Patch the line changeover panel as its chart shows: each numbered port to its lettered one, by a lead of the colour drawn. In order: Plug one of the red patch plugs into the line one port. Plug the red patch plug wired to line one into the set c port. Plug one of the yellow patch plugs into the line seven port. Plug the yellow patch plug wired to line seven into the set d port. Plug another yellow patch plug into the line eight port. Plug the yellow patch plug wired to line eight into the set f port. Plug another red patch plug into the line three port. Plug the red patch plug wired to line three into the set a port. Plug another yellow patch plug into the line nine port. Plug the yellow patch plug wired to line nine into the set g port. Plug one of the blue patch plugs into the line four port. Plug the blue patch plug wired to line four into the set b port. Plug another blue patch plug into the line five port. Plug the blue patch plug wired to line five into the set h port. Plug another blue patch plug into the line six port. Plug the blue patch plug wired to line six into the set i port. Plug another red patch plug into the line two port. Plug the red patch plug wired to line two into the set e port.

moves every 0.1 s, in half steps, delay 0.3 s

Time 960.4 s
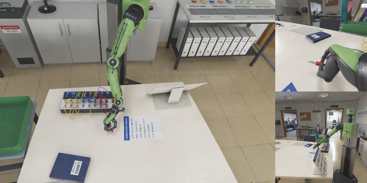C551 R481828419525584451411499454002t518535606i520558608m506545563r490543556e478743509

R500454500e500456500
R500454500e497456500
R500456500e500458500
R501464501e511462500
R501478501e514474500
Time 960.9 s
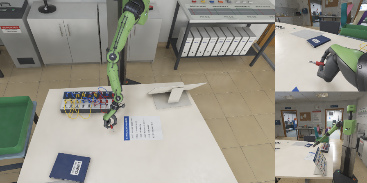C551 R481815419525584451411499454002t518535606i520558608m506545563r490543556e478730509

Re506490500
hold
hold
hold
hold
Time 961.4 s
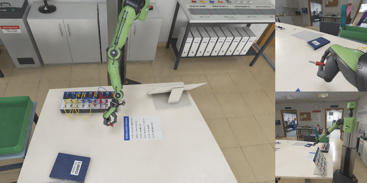C551 R481809419525584452411500454002t518535606i520558608m506545563r490543556e480722509

R486486497501494513500
R469472493503488527500
R455460493507480540500
R446450495510474551500
R442442497514472558500
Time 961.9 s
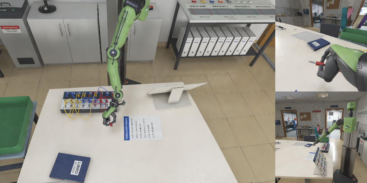C551 R479807419521586453413495452002t518535606i520558608m506545563r490543556e479721509

R442444502516472561500
R443448510518474563500
R443450518521474563500
R438456525523476563500
R434462532525478562500t502511494i501491494m500500499
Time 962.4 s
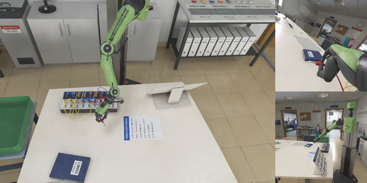C551 R462794419484592465439463430002t518535606i520558608m506545563r490543556e467711506

R431464537526478560500t502510495i501491495
R428466540529480560500
R434472540529484555500
R441476536525488547500
R454480530520490536500
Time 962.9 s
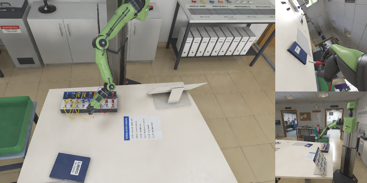C551 R443782427439576476482458411002t518535606i520558608m507545563r490543556e458698504

R468486522515494525500
R484492512507498513500
R496498504
hold
hold
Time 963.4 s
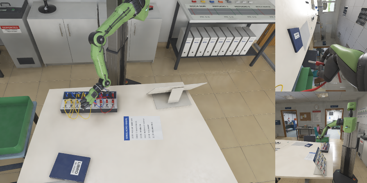C551 R429775436418554482504474404002t518535606i520558608m507545563r490543556e453691504

hold
hold
B498500502
B491500506
R499500501 B480500514
B470499521
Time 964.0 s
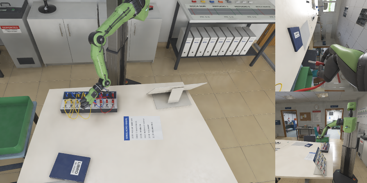C551 R429775436418554482504474404002t518535606i520558608m507545563r490543556e453691504

R494500503 B461499528
B453499532
B446498537
B440498542
R500500500500498500500 B436497544
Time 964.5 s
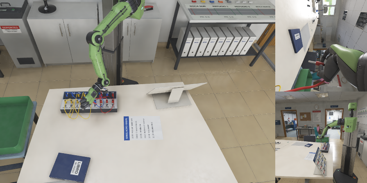C551 R428775435419554477510474404002t518535606i520558608m507545563r490543556e448691505

B434497545
B433497546
B434497545
R501500499 B436497543
B440498540
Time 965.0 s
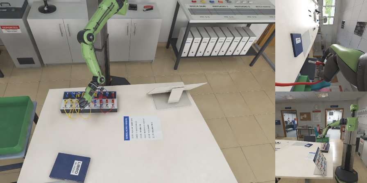C551 R426775434424554464525474407002t518535606i520558608m507545563r490543556e434691506

B446498536
B453498533
B461499527
R503500500 B471499519
B481499513
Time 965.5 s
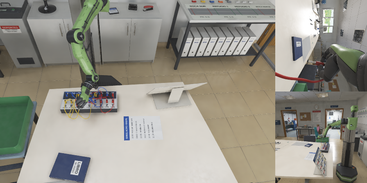C551 R422775433431554452540474412002t518535606i520558608m507545563r490543556e419691505

R501500501 B491500506
B498500508
R503500500 B500500521
R506500500 B500500540
R506500500 B500500554
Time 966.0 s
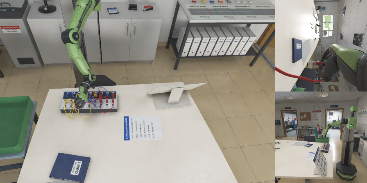C551 R420775432434554448546474415002t518535606i520558608m507545563r490543556e413690504

R504500502 B500500562
R503500503 B500500563
B500500557
B500500545
Rt501511495i501490494 B500500529
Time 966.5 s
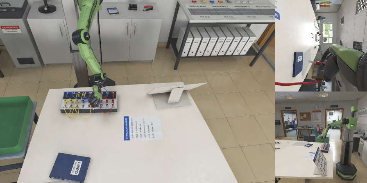C551 R450775435443554438558474423002t518535606i520558608m507545563r490543556e431691506

R494500497500500500500t501512494i501489493 B500500512
R492500497i501490494
hold
Rt501510495i500490495
hold
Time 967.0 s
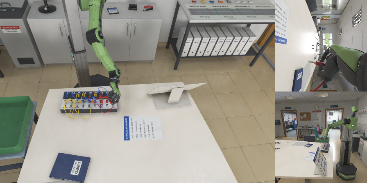C551 R477775443452554431569474432002t518535606i520558608m507545563r490543556e448691510

hold
hold
hold
R477500511498500510500
R453504523498502521500
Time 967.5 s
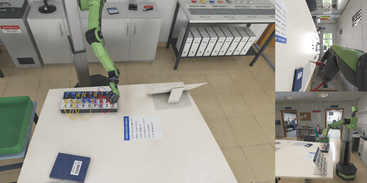C551 R476775443452554431569474432001t518535606i518558608m507545563r490543556e447691510

R431510540498506524500
R416514560498510521500
R413518576500516514500t501511495i502490494
R415522588501520510500t502513493i503488492
R419528595505520509500t502516491i503486491
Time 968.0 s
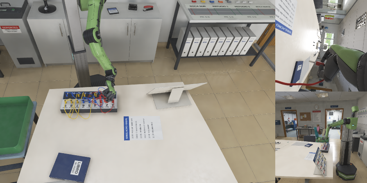C551 R464776450443546432570483431001t518535606i518558608m507545563r490543556e444691510

R422532595510518507500t502518490i502484490
R421540591512520507500t503520488i501482488
R422550584513524505500t503521486i503480486
R438560572508528503500t503520488i504481487
R457566559504530502500
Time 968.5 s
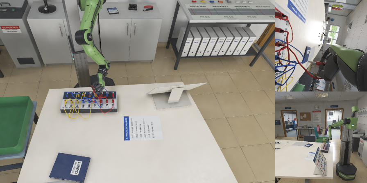C551 R441783474429543444559492419001t517536606i519558608m507545563r490543556e430696512

R477558546503526500500t503518489i504483488
R490542534501518499500t503520487i504481487
R498524518t503521486i504480486
R498508507t503519488i504481487
Rt502518490i503483489r500500499
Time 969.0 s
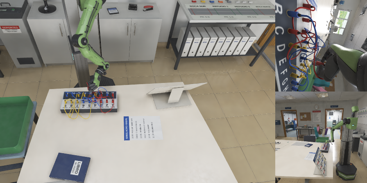C551 R428798491417544465538498407001t517536606i518558608m507545563r490543556e420711524

R499500501500500500500t502513493i502487492m500500499r500501499
R500502500t502510495i502490494
R499514499499504493500
R499528499498508486500
R499542499498512489500
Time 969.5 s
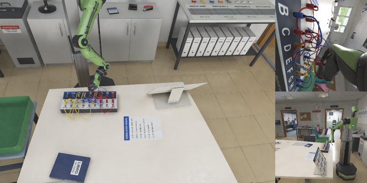C551 R428800493417545468536498407001t517536606i520558608m507545562r490544555e420715526

R499550499499514496500
R500544500500512497500t501511494i500489493m500500501r500499501
R501532501501510499500t502514492i501487492
R501516501t501513493
R500504500500502500500t501510495i502490495
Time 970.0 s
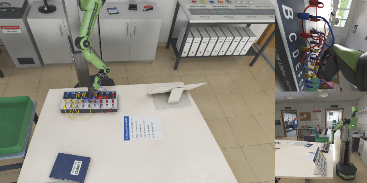C551 R427810493417550475526495404001t518535606i520558608m507545562r490544555e422721531

hold
R500500500
Ri502490494
R500500503
R498500504
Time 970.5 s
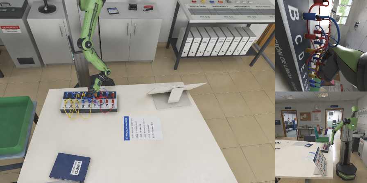C551 R427813493416550478523495403001t517536606i518558608m507545563r490543556e425725534

hold
R499502501
hold
R501502501
hold
hold
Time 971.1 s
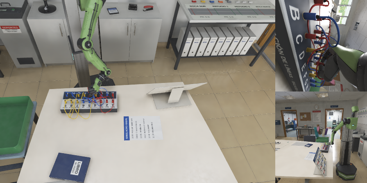C551 R427813493416550478522495403001t517536606i518558608m507545563r490543556e425725534

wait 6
R500502497500502500500
R500504497
R500506500500502500500
R500506500
R500504500
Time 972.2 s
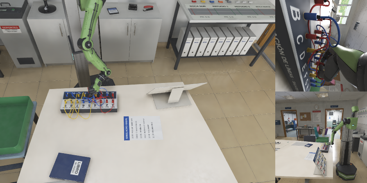C551 R427814493416550478522495403001t517536606i518558608m507545563r490543556e425725534

hold
hold
R500504500500502500500
R501506499
R501510499500502500500
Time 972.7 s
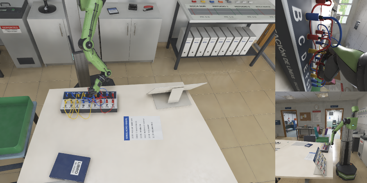C551 R427815493416551479521495402001t517536606i518558608m507545563r490543556e426726535

R500514500500504500500
R499518501500506500500t502511494i502489494
R500522500500506500500t503513493i503487493
R497524500500506500500t503515492i503485491
R497524500503506500500t504517491i503483490
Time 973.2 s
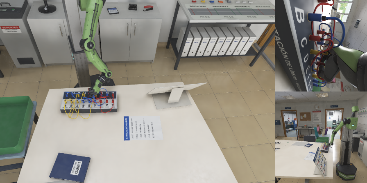C551 R427817493416550481518494402001t516536606i518558608m507545563r490543556e428728536

R497524500503506500500t505519489i502481488
R497522500t506521488i503480486
R497518500503504500500
R497514500501504501500
Ri504480487
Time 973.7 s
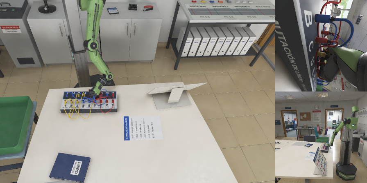C551 R428822493415551486513494401001t514536605i519559608m507545563r490543556e433732540

hold
hold
Rt507518491i504482489m500500501
Rt506508497i502492495m500499505r500498504
R496508498t505496502i500503499m500498510r500497507
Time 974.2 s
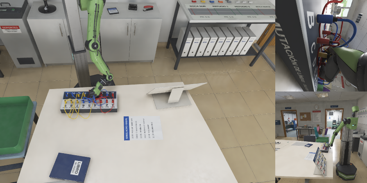C551 R428823493415551487511493401000t513536604i518559608m507545563r490543556e436734542

Rt504491502i499508500m500500508r500499506
R496502498t503490502i498509501m500500506r500499506
Rt503490502i499508501m500500503r500500504
R496498501500500503500t503492502i499505501m499500504
R496496501t502493502m499500504
R496484501497498503500t501496501i500501500m500500504
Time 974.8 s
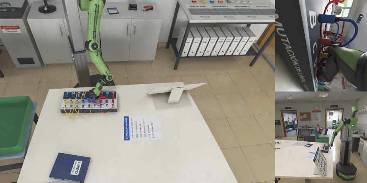C551 R428824493415551487511494401008t516531605i518565607m507544570r490541563e435734542

R499466501496496504500t500503499i501495498m500500501r500500499
R507440502491492505500t500510497i502490496m500500497r500500497
R518418505489490505500t500515494i502486494m500500497
R525412506487488507500t500511496i501491496m500500497r500500497
R528416507489488505500t499493503i499507504m500500502r500500503
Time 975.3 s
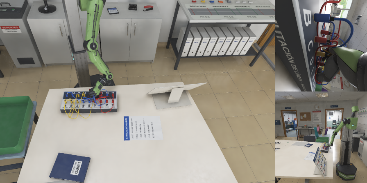C551 R427820493414549485514493401015t518526607i517568607m506543574r490540566e432731539

R524432505490492504500i498510505
R515452505493494504500
R508474503496498504500t500496501m500501502
hold
Rm500500501
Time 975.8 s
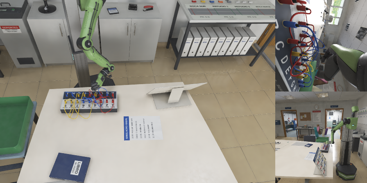C551 R433798494415544471524483405007t517531606i518564607m506543572r490540565e426720528

R500500500500500500500
R500496500500498500500
R500482503504494507500
R500468508509488513500
R498464524517480512500
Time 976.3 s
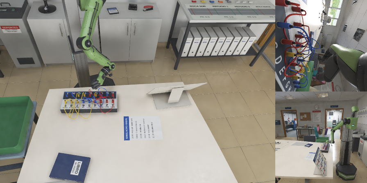C551 R435795494415542469526482405012t517527607i517567608m506543574r490541566e426718527

R500466547524476505500
R500472574527478488500
R500478591529486473500
R490470580519496471500
R481462559509504478500
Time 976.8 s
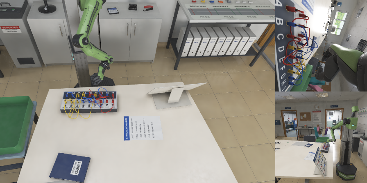C551 R435786502418542461542497409012t517527607i517567608m506543574r490541566e422710522

R478466535503506486500
R478474518499506493500
R487486507
hold
R500500503
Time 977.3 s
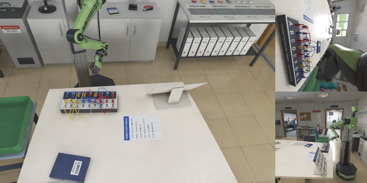C551 R432778518430563465544499410012t517527607i517567608m506543574r490541566e415699518

hold
hold
R500500500
hold
hold
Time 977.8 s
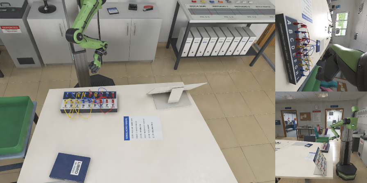C551 R431777519430563465543498410012t517527607i517567608m506543574r490541566e414698518

hold
hold
hold
hold
hold
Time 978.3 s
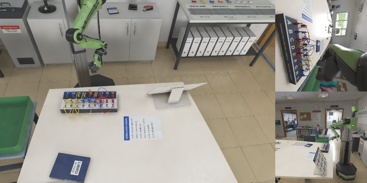C551 R431777519430563465543498410012t517527607i517567608m506543574r490541566e414698518

done
